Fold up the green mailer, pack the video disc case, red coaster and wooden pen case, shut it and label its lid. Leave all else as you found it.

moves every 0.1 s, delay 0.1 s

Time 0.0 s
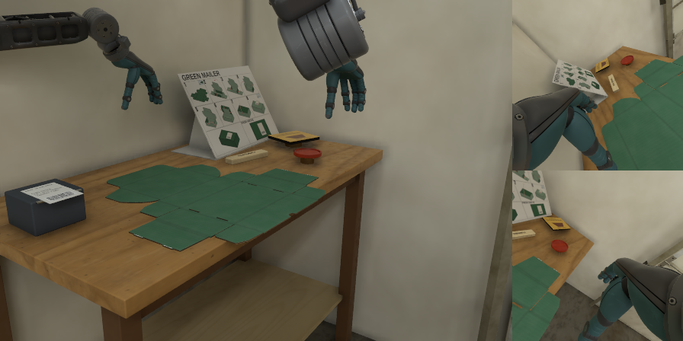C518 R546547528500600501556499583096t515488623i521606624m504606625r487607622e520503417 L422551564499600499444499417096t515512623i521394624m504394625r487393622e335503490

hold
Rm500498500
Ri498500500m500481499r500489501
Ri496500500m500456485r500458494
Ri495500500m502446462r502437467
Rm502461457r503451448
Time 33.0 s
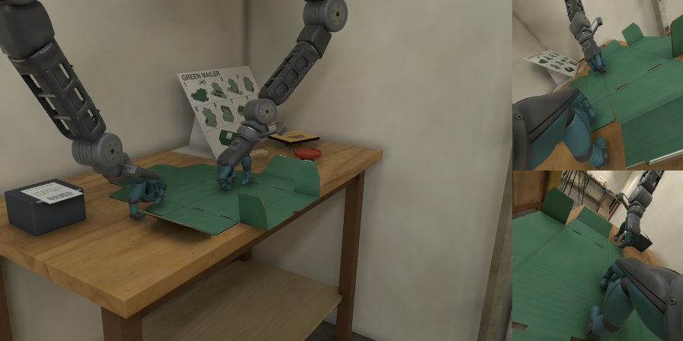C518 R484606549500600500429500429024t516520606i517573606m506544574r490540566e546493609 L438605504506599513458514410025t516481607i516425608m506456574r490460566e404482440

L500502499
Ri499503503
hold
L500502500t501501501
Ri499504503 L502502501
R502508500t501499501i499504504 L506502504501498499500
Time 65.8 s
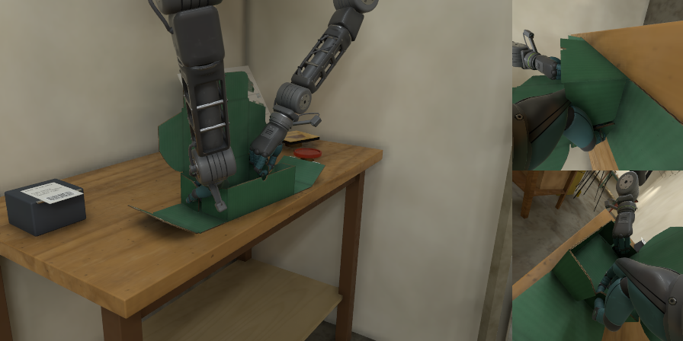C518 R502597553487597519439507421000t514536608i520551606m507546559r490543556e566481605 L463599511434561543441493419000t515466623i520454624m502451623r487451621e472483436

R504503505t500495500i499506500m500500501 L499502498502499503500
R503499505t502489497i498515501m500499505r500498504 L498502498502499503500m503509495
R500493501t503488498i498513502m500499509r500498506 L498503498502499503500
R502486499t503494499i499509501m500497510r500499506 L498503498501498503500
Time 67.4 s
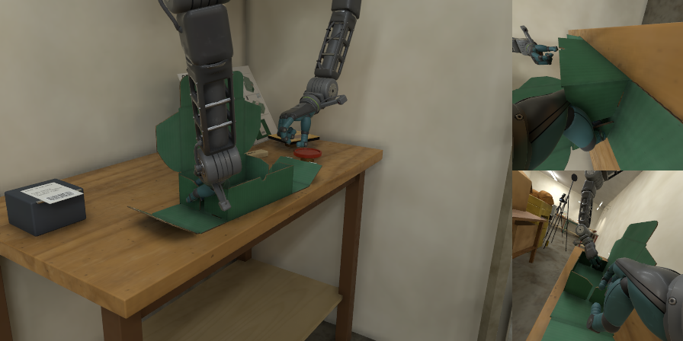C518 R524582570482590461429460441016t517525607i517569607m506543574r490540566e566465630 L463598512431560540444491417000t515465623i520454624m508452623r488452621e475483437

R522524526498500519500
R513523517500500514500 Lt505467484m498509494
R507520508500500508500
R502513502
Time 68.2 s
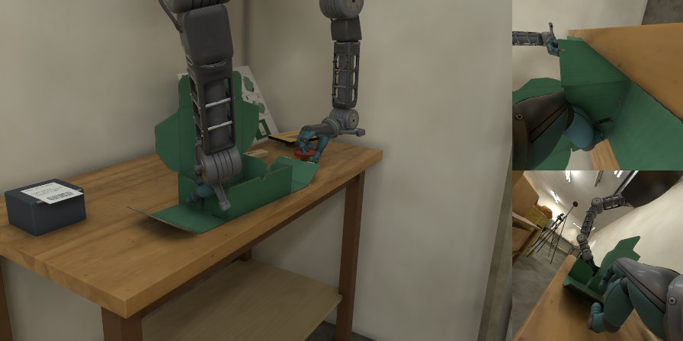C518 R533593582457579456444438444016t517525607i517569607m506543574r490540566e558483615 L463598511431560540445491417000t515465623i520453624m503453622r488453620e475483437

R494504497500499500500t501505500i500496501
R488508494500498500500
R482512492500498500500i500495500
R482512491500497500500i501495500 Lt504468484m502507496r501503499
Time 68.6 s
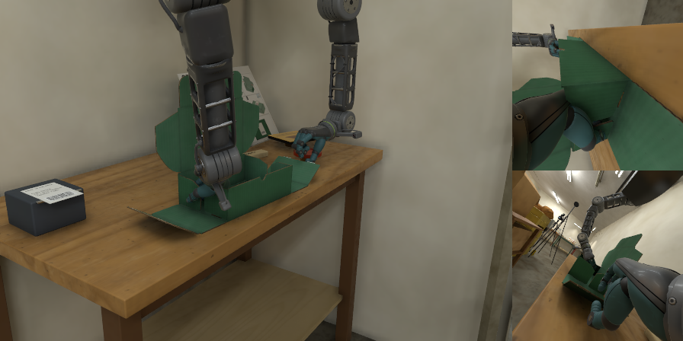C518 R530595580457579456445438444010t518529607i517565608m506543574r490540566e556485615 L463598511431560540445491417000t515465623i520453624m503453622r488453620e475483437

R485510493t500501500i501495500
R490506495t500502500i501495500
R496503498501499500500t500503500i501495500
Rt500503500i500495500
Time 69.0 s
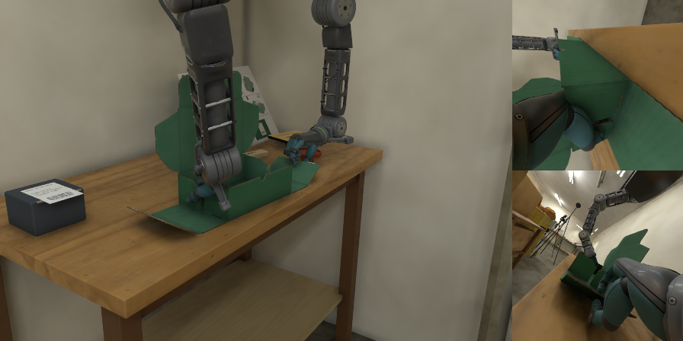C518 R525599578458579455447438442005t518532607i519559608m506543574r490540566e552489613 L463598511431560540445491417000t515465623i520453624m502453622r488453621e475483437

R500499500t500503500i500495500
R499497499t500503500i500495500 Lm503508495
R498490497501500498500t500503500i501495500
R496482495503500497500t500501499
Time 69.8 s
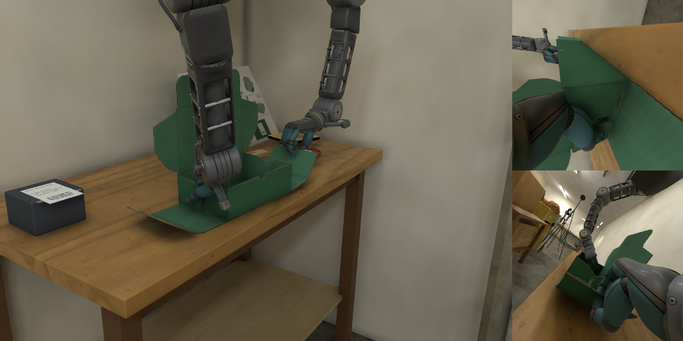C518 R522588574465586462443448437000t518535606i519550606m506544573r490540564e562476622 L463598511431560540444491417000t515465623i520453624m503453622r488453621e475483437

R481473477509501492500t501512495i501493497m500500497r500500497
R479476474509500492500m500500497
R476480471509500492500t502513493m500500497r500500497
R475484470509500492500m500500497
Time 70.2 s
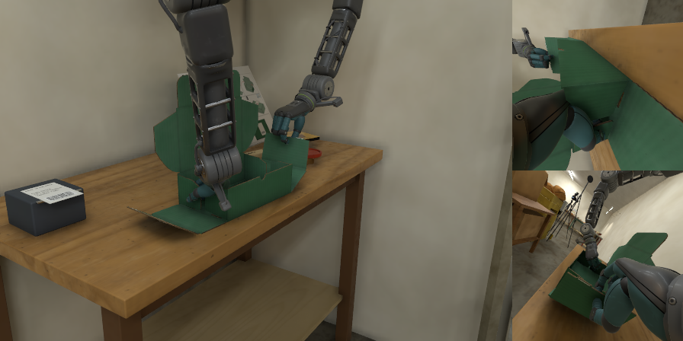C518 R515578566476594474437465431000t517534608i521548607m506546570r490540561e568464629 L463598512431560540444491417000t515465623i520453624m503453622r488453621e475483437

R475488469509500491500t502514491i500494495m500500497r500501497
R476492470508500492500t502514492m500500497 Li498521488m502509494r500502499
R477496472507500493500t503513493m500500497r500501498
R481499476506500494500t503512494i502490493r500501499
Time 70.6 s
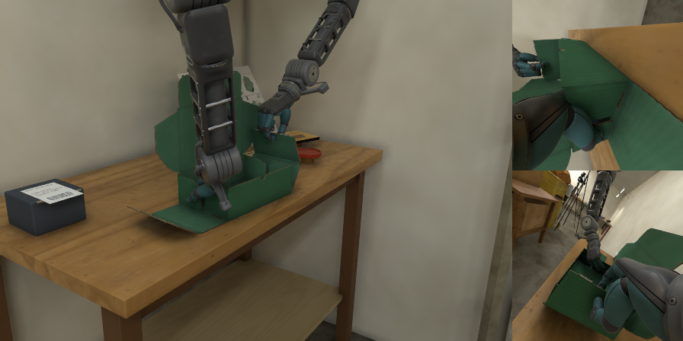C518 R506574555487598486434482427000t516535606i519552609m506546566r490541557e567465628 L463598512431560540445491417000t515465623i521453624m505453622r488453621e475483437

R488500485504500496500
Rm500499498r500501499 Lm499508495
hold
R500501500
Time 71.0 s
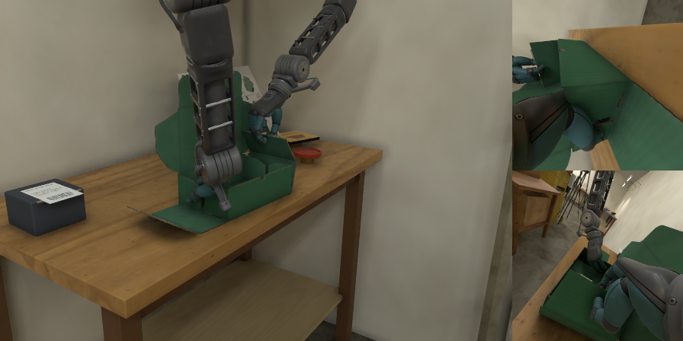C518 R503574550492599492433489427000t516536605i519553609m506546564r490542556e565470626 L463598512431560540445491417000t515465623i521453624m504453622r488453621e475483437

hold
Rt503510497i502491495r500501500
Rt503503505i499502508m500495508r500498504 Lt504468485m503509494
Rt503483518i496526518m499504537r500495527
Rt494462518i499543514m498539558r498519558
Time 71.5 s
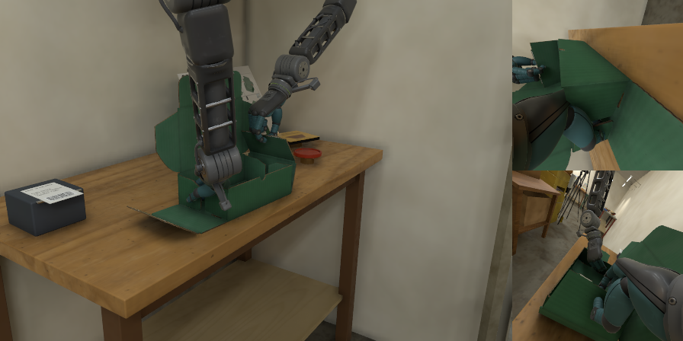C518 R502574550492599492433489427000t517536607i518554612m506543565r490542557e565470626 L463598512431560540445491417000t515465623i521453624m503453622r488453621e475483437

Rt497459510i503543504m500565548r497556559
Rt499473500i504524497m502554522r498568533
Rt501486498i503510498m499525503
Rt500493498m498515498
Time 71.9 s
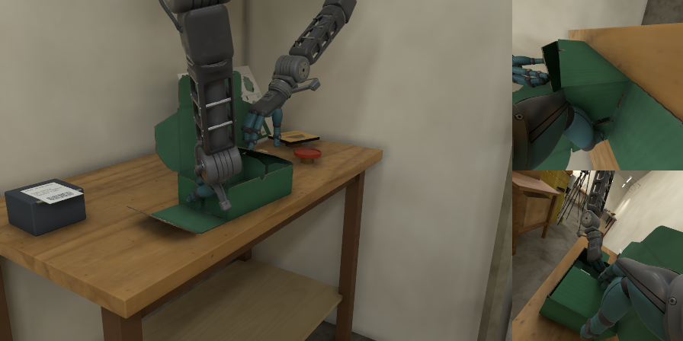C518 R503574550492599491433488427090t515495625i520603625m505596626r487589624e565470626 L463598512431560540445491417000t515465623i521454624m503453622r488453621e475483437

Rm497514498r500505499
Rm498509499
Rt502500500m500498501
Rt500500501m501495501
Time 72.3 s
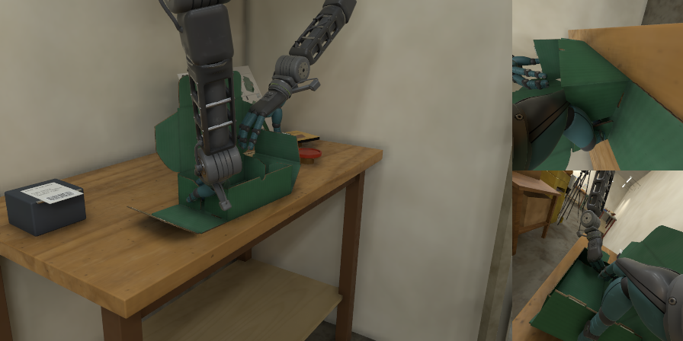C518 R503574550492599491433488427096t515488623i521606624m503612624r488607622e565470626 L463598511431560540445491417000t515465623i521454624m503453622r488453621e475483437

Rm501495501 Lt503468485m503510494
hold
hold
R514497515499501502500t500512501i500484501m500488500r500488500
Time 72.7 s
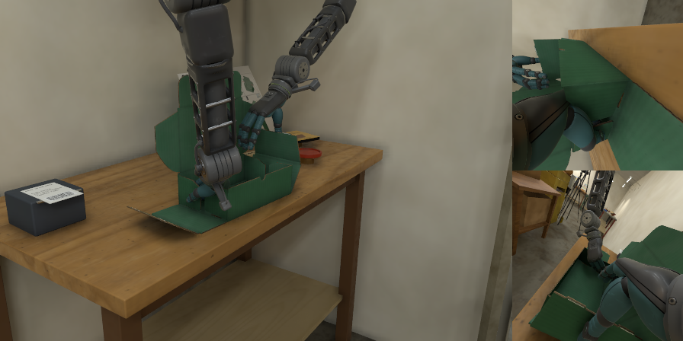C518 R503574550492599491433488427096t515488623i521606624m504607625r488607622e565470626 L463598511431560540445491417000t515465623i521454624m503453622r488453621e475483437

R528493531498501503500t500516502
R543491545496502503500t500514501i500487501m500489500r500488500
R544491548496502504500t500511500i500488500m500488500r500488500
R547493549495502504500t500510500i500488500m500488500r500488500
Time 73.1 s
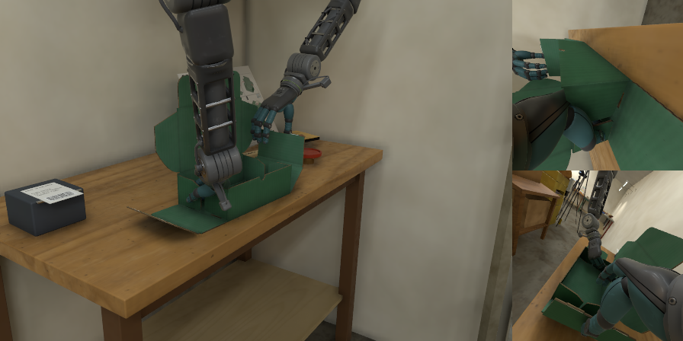C518 R512572560489599488432484428075t515502625i521590625m504595625r488594622e570460629 L463598511431560540445491417000t515466623i521454624m503454622r488453621e475483437

R543498548496501505500t500511500i500489500m500488500r500488500
R536509544495501505500t500510500i500495500m500488500r500489500
R528521536495501506500t500508500i500496500m500495500r500495500
R514537520494501506500t500502500m500496500r500496500
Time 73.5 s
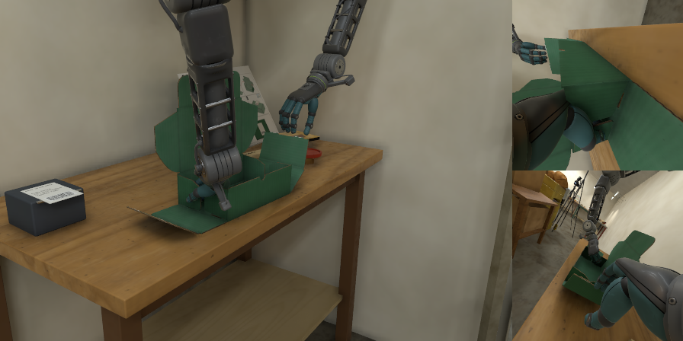C518 R529571579483597482432475431048t515515625i521577626m504579626r488579622e574448632 L463598511431560540445491417000t515466623i521454624m503454622r488453621e475483437

R501547501494500506500
R484542480493500506500t500506498i500495499m500496499
R474527468494500506500t500500499i500499500m500499500 Lm502510493r500501500
R471506464495500505500t499500500i500501500
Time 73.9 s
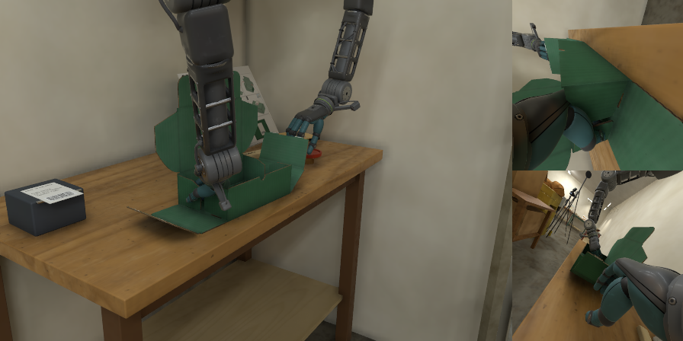C518 R530587581474593473435463434040t515519624i521573625m504574625r488575622e572465623 L463598511431560540445491417000t515466623i521454624m503453622r488453621e475483437

R473492466495500505500
R475485469495500505500t500500501 Lm501509494r500502499
R474486467494500506500
R472491468495499506500
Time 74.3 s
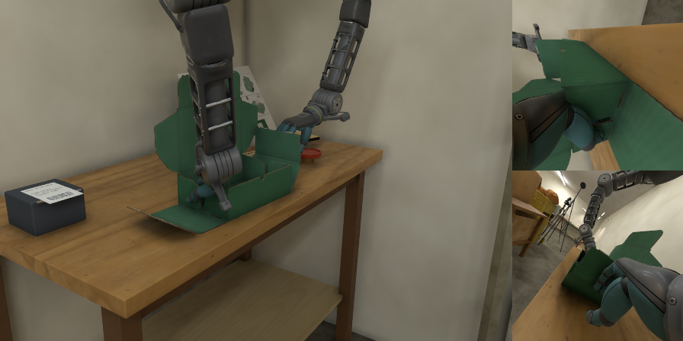C518 R519586567467588467438453437040t515519624i521574625m504574625r488575622e570471617 L463598511431560540445491417000t515465623i521454624m504453622r487453621e475483437

R472497471496499505500
R473502476501499502500
R477506480507499499500
R480510484518499494500i500506502 L499503498501500502500t502469485i498522487r501504498
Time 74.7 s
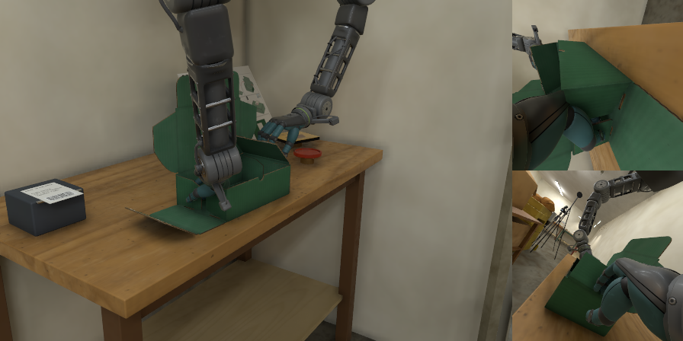C518 R508583555462584462442446439037t515519625i521569624m504573625r488575622e568475614 L463598511431560540445491417000t515465623i521453624m504454622r487454620e475483437

R482512486528500491500i500510503
R490509489532501492500i500505501
R495505492532502495500
R496504493529503498500
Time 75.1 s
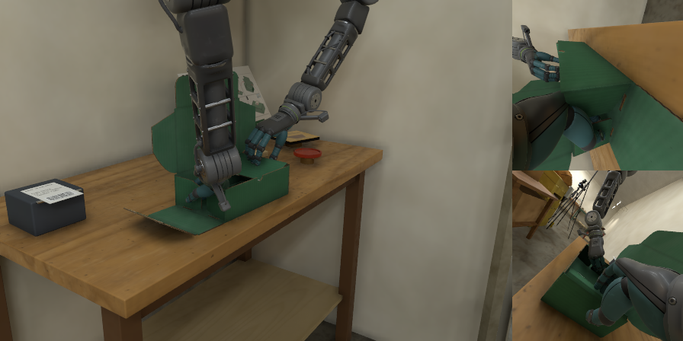C518 R502586551470595490439473426042t515519625i521577626m504575625r488575622e571475609 L463598511430560540445491417000t515465623i520453624m504454622r488455620e475483437

R498504495524504500500i500499500
R500503499515502500500m500499500
R501502500506501500500i500498500 L500503499
Ri500497500
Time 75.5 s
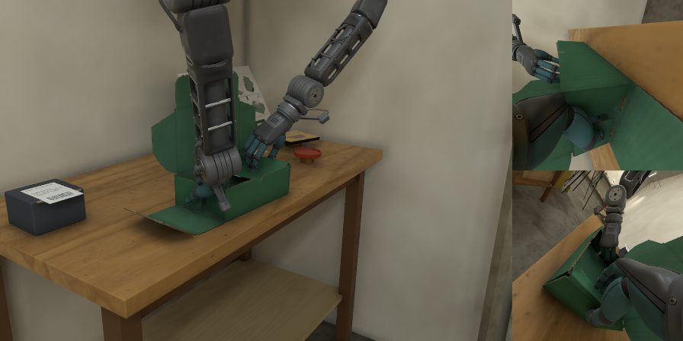C518 R501588549471593522435498424042t515519625i521578626m504574625r488575622e578472586 L462598511430560540445491417000t515465623i520453624m504454622r488455620e475483438

Ri500496500
Ri500495500
Rt500504500i500497500m500497500r500497500 Lt501470486i498520489
R499502501501499501500t500506500m500495500r500495500 Lt500476490i499517491m501507495r501502500
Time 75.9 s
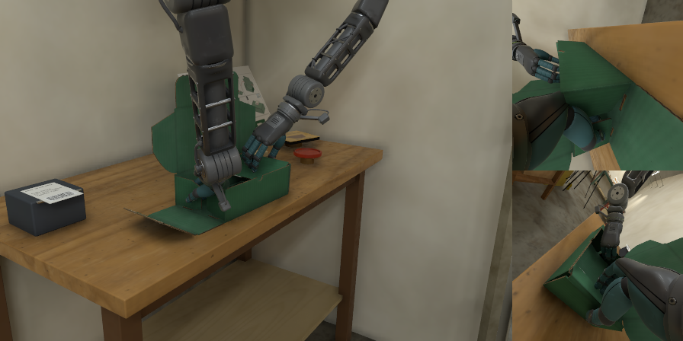C518 R501588550471593523435499424042t515519625i521578626m504574625r488575622e578472585 L463598511430560540445491417000t515465623i520453624m504454622r488455620e475483438

R496503502503498502500t500506500i500498499m500495500r500495500 Lt499480492i499514492m501506496r501501500
R494505502504498503500t500503499i500496499m500499499r500496500 L501502498t499483494i499513494m500503498
R492506503505498504500t500508498i500494499m500499499 Lt499485495i499514493m499502499
R493507502505498505500t500509497 L501501498t499487496m501504498
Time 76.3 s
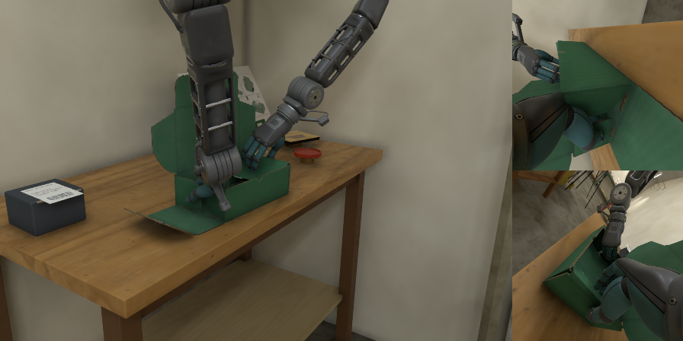C518 R500589550468591525437499423036t515523625i521575625m504571625r488569622e578473582 L463598511430560540445491417000t515465623i520452624m504453622r488455621e475483438

R495507503505498505500t500510498i500494499m500498500r500499500 L501501498t499488496i499512494m500503498
R497507503504499505500t500509498i500494499 Li498511495
R499507503503499504500t501509498i500495499m500498499 L501501498i498510495m500501499
R500507503503500504500t501510498i500495499m500498499r500499500 Lt499488497m501502499
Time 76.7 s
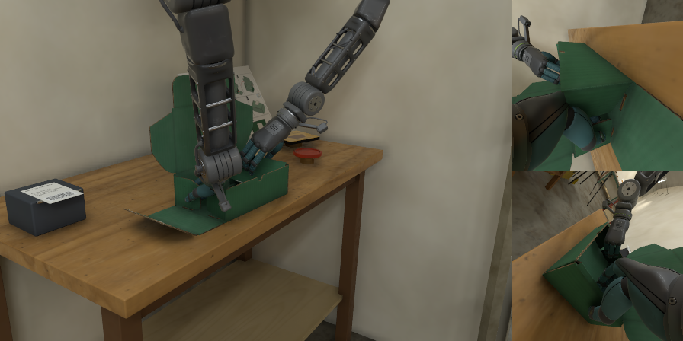C518 R498591552461587530439500421028t515527623i521571625m504569625r488568622e577473574 L463598511430559540445491417000t515467623i520453624m504454622r488455621e475483437

R500507503503500504500t501511498i500495500m500498500 Li501511495
R501506502503500503500i500495499m500497500r500499500 L502501498i502511495m500501499
R501505503502500503500t502510498i500494500m500497500r500498500
R501505503502500503500t502511497i500493499m500496499r500497500
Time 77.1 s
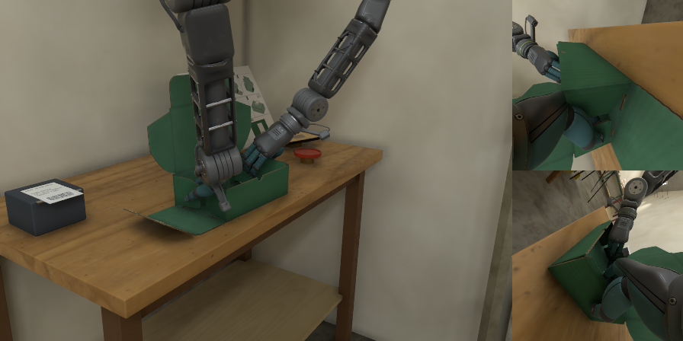C518 R498593553457584534439501421019t515533623i521567624m504567624r488567622e575473567 L463598511430559540445491417000t513467624i517453624m505453622r488455621e475483437

R501505503t502511497i500493499 Lt501488496
R500506501501500501500t501510497i500493498m500497499r500497500
R500506502501500501500m500497499
R501507501501500502500m500497500r500498500
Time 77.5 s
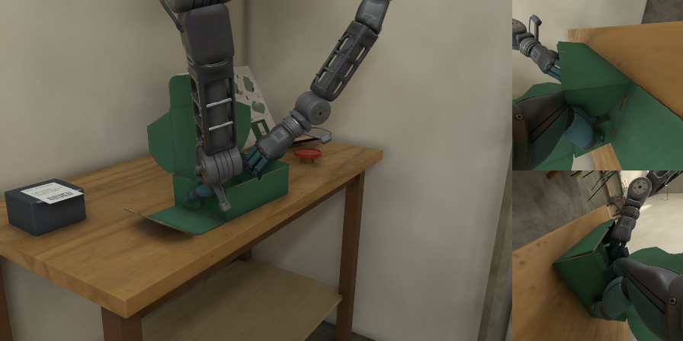C518 R498595554454582535439500421011t515538622i521563624m504563623r488563622e574474565 L463598511430559540445491417000t513467624i518453624m504453622r488455621e475483437

R501508501501500502500
R501510501501500501500t503509498m500497500
R501510502502500501500i499494499m500496499r500499500
R501510502i499493499r500497499
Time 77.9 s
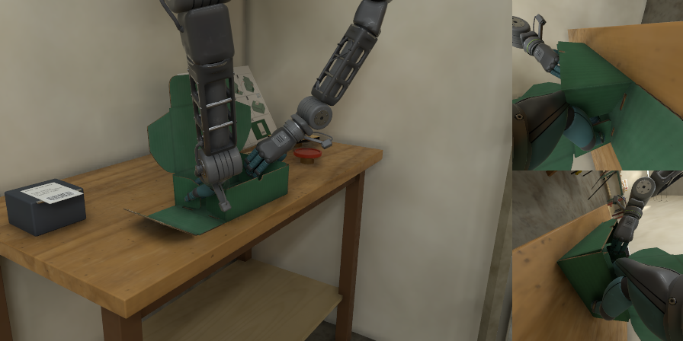C518 R499597554452580536439500421010t514538622i521563624m504562624r488562622e572475562 L463598511430559540445491417000t513467624i518453624m504453622r488455621e475483437

R501509501
R501507502t504511497m500495499r500497499 Lt502488496m500501500r500500499
R501506502501500500500
Rt504512496
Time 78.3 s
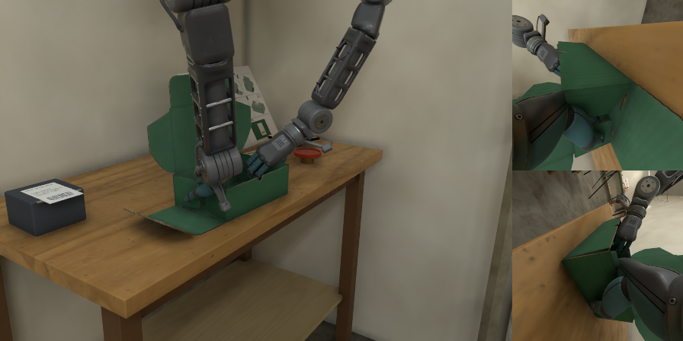C518 R498599554452579537439500421007t514538623i520560624m504560624r488560621e570476561 L463598511430559540445491417000t514467623i518453624m504453622r488455620e475483437

Rt503513495i500494498
hold
Lt499488497r500499501
R501506502
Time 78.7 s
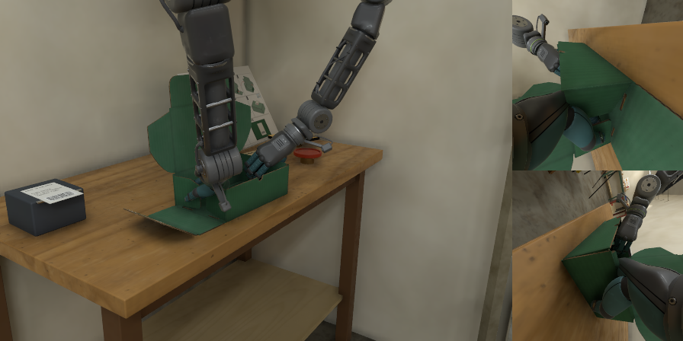C518 R499599554452579538439500421006t514539622i520559624m504559624r488560621e570476561 L463598511430559540445491417000t514467623i518453624m504453622r488455620e475483437

R501507502t503512496
R501508502
R501509502i500496499
R501510502
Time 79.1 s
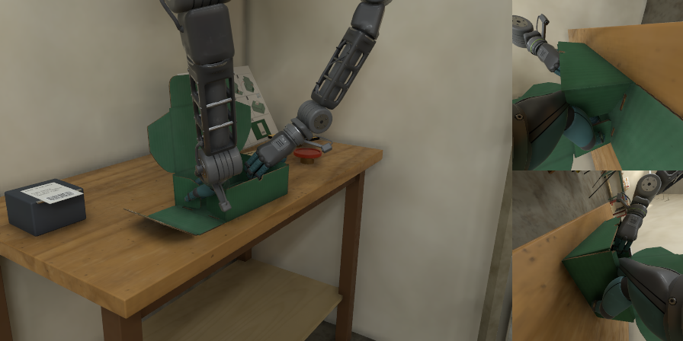C518 R499599554453580538438501421005t513539622i520558623m504559624r488559621e570476561 L463598511430559540445491417000t513467624i518453624m504453622r488454621e475483437

R501511502 Lt501488496
R501512503
R501512503t504512496
hold
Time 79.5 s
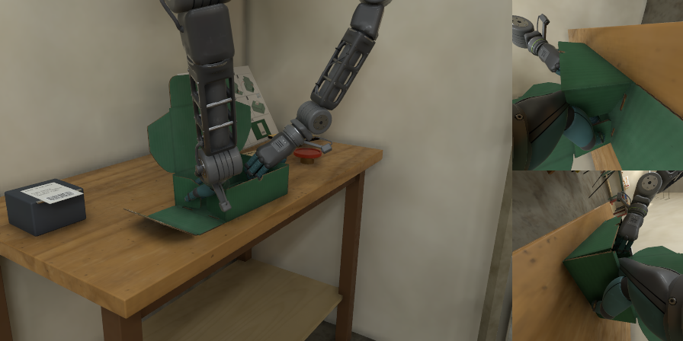C518 R499600554454580537438501422005t512538623i520558623m504559624r488559621e570477561 L463598511430559540445491417000t513467624i518453624m504453622r488454621e475483437

hold
hold
hold
hold
